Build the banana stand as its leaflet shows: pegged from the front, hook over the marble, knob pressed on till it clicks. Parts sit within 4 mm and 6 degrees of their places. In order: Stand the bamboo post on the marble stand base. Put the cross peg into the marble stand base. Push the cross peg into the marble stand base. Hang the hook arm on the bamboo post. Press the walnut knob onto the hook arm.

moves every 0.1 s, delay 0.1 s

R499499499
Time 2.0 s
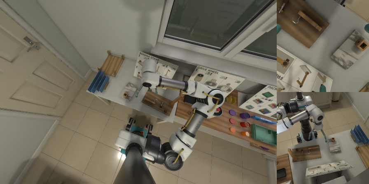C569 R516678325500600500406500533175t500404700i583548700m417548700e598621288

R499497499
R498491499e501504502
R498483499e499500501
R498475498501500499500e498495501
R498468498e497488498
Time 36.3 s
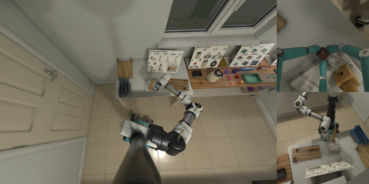C569 R563774367492600501404493474015t500487699i511507699m486509699e615693288

R499499499500500499500t499515495i486491494m522485490
R499499499t499515495
Rt499515495
R498498500
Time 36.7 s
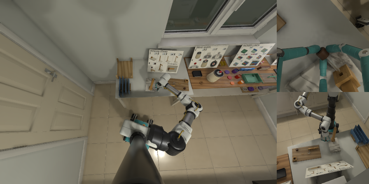C569 R563774367493600501404493474015t500487699i511507699m486509699e615693288

R496498500500500498500
R495498501
R494498501500500497500
R494498501500500497500
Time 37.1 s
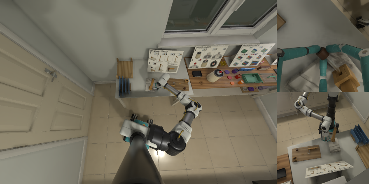C569 R562774367495600501404495474015t500487699i511507699m486509699e614693290

R492498501
R491498500500500498500
R490498500
R490499500
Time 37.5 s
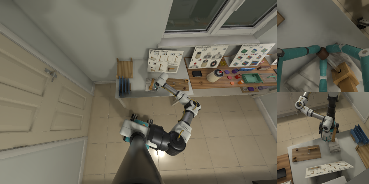C569 R560774368497600500403497474015t500487699i511507699m486509699e612693291

R490499500
R489499500t499515495i486492494m521485491
R489499500
R491499500
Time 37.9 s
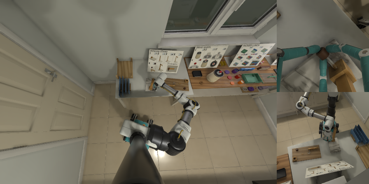C569 R557774368497600500403497474015t500487699i511507699m486509699e611693293

R494499500
hold
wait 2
Rt499508498i493496498m511492496
Rt500499500i500500501m500500501
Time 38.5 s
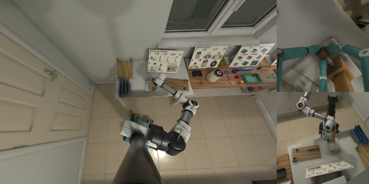C569 R555774368497600500403497474016t500487699i511507699m485509699e610693293

Ri501500500m499500500
Rt500499500i501501500m499501500
Rt500499500i502501499m499501499
Rt500498499i502501499m498501499
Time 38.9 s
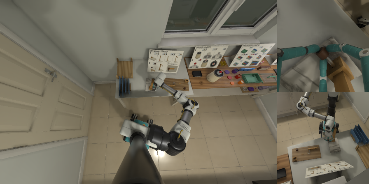C569 R555774368497600500403497474020t500485699i512508700m483510700e610693293

Rt500492500i507504500m494503500
Rm495502500
Rm498501500
Ri502501500m501499500
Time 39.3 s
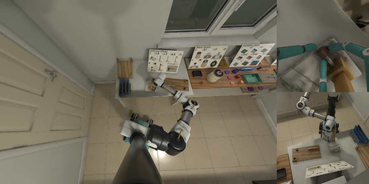C569 R555774368497600500403497474034t500478699i519511699m478513700e610693293

R499498500500501501500t500494500i505503500m497501500
R499497500499503504500t500489500i510505500m492505500
R499496501499506508500t500485500i514507500m487507500
R499495501499509512500t500489500i511506500m490506500
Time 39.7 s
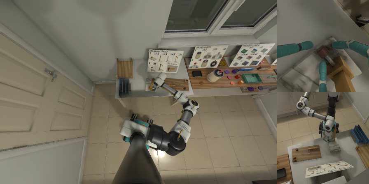C569 R555773368493600500403494477055t500466700i529517699m471517700e611694292

R498494501499512515500t500494500
R498494500498513517500
R498494501498514517500t500499500
R498494501498514517500
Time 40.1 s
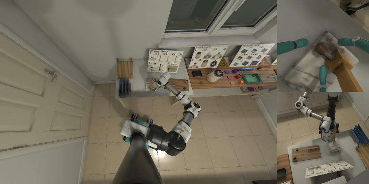C569 R554771369476597500403476490067t500460699i535520699m466520700e614695288

R498494501498513517500m499500500
R498494500499512516500
R498495500499510513500
R499496500499507509500e507502491
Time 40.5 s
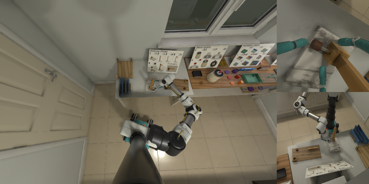C569 R552770369459591503409459505068t500460699i535520699m465520699e617698282

R494497500499504506500e503501497
R487498501e499500502
R480499501500501501500
R475499501
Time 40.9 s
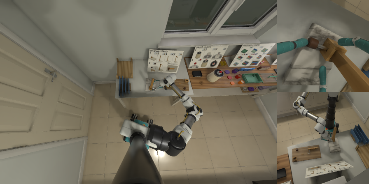C569 R549769370455589504411454508068t500459699i535520699m465520699e617698282

R477499501
R481499501
R488499501
hold
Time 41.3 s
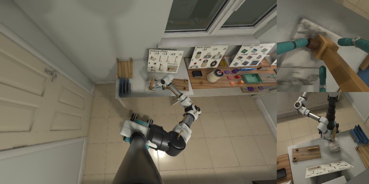C569 R543769370455589504411455508068t500459699i535520699m465520699e615699284

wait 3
Rt500501500
R498499499
R498500499
hold
Rt500502500
hold
R498499500
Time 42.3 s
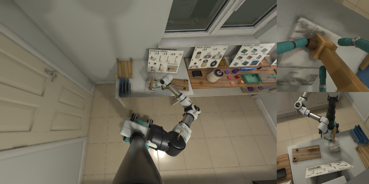C569 R542769371455589504411455508068t500459700i535520699m465520699e614699284

Rt500502500
R500498500
R509497498
R519495497500500498500t500503500
R525488497499500493500t500501500
R523482497499500488500t500499500
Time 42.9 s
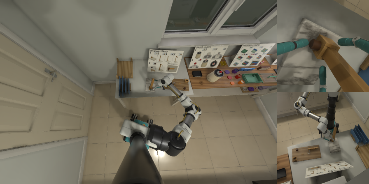C569 R547768370457590504410457508067t500461700i535520699m465520699e616698283

R516482498499500487500
R509485499499500490500
R504491499499500494500
R502495499
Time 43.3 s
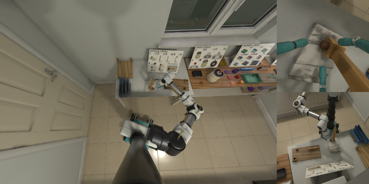C569 R552763370468595503406468509068t500460700i535520699m465520699e617693285

hold
hold
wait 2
R501499500501497499500t500505500i495497500m504498500
R504497501502492498500i491495500
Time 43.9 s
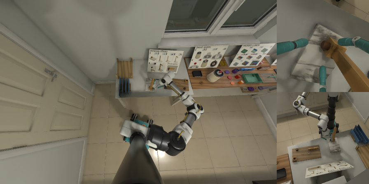C569 R553763369469595503405469509067t500460700i535520699m465520699e617693286

R513495503504486496500t500505500i496498500m504498500
R522491505505482496500t500505500i496498500m504498500
R535488508505480495500t500505500m504498500
R546485510505478495500t500502500m502499500
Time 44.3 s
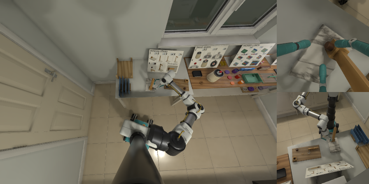C569 R558762371472596502404472493053t500468700i528516699m470517700e619690286

R555483511505477494500t500508498i490494498m510494498
R560481513505477495500t500502500i498499500m502499500
R563481513504477494500t500499500i502501500
R563480513504477495500t500496501i505503501
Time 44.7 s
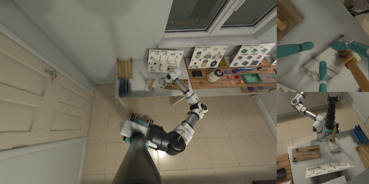C569 R576757375477597501408478467041t500473699i522513699m476514699e622684286

R561482512504477494500e505479504
R558483512504477495500e503480505
R553485510504477494500
R546487509504477495500
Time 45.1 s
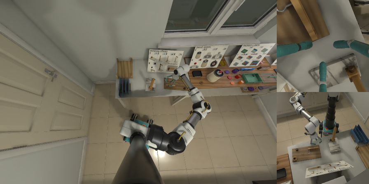C569 R597751379482598500419485443048t500470700i526515699m474515700e623677287

R537491507504476494500
R529495505503476494500
R520500503503476494500
R511504501503477494500
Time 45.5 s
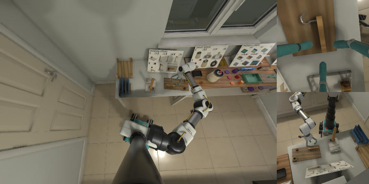C569 R610749381488599500437492423048t500470700i526515699m474515700e622675289

R502508500503477495500
R494511498502477495500
R488516496501476495500
R484520496501477495500
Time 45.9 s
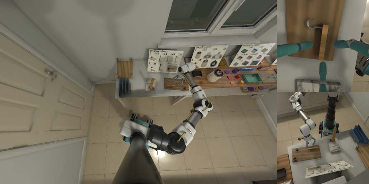C569 R611752381493600500459497409048t500470700i526515699m474515700e622676289

R484522496501478495500
R486522496501480496500
R490517497501484496500
R493512498500489498500e497502502
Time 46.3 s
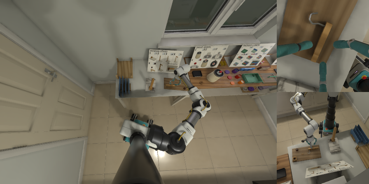C569 R607759380499600500482500402048t500470700i526515699m474515700e621679289

R497507499
hold
R499500499
hold
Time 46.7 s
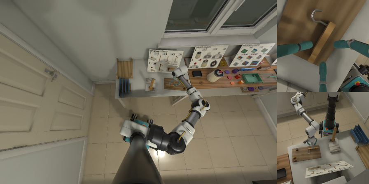C569 R607762380500600500489500401048t500470700i526515699m474515700e620679290

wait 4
R500498499
hold
hold
hold
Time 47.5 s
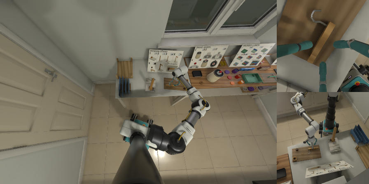C569 R607762380500600500489500401048t500470700i526515699m474515700e621679289

hold
R498510499501499499500t500501500i499499500
R498521499t500503500i498499500m502499500
R498534499t500504499i496498499m505497499
R498538499t500509498i489494497m512493497
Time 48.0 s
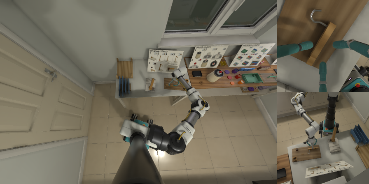C569 R607768380501600500490500401043t500473699i524514699m476514699e620682289

R498534499t500502500i498499500m502499500
R498526499t500497501i503501501m497502501
R499514499t500495501
hold
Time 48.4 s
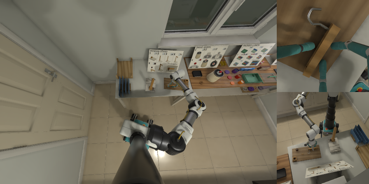C569 R607778380500600500490500401040t500473699i523513699m478513699e617686290

hold
Rt500502500i498499500m502499500
Rt500504500i496498500m504498500
Rt500504500
Rt500504500i497498500m504498500
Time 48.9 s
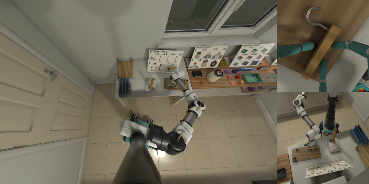C569 R607779380501600500490500401035t500475699i521512699m480512699e617686290

Rt500504500i497498500m504498500
Rt500504500i497498500m504498500
Rt500504500i497498500m504498500
Rt500504500i497498500m503497500
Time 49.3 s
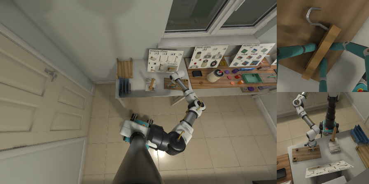C569 R607778380501600500490500401025t500481699i517510699m484510699e617686290

Rt500504500i497498500m503497500
Rt500499500i496498500m499500500
Rm499500500
Ri496498500
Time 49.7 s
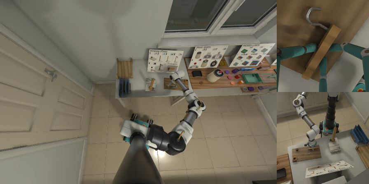C569 R607778380501600500490500401021t500480700i513508699m485509699e617686290

Rt500501500i500499500
Rt500507498i493496497m508495497
Rt500513496i486491494m516491494
Rt500517494i481488492m520488492
Rt500517494i487489494m512490495
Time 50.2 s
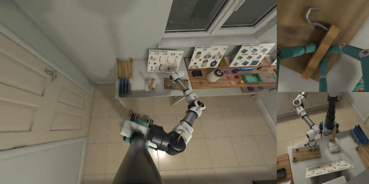C569 R607778380501600500490500401010t500482699i505506697m494506697e617686290

Rt500519494i490488495m508489496
Rt500518494i491487495
Rt500517494i492486495m508488495
hold
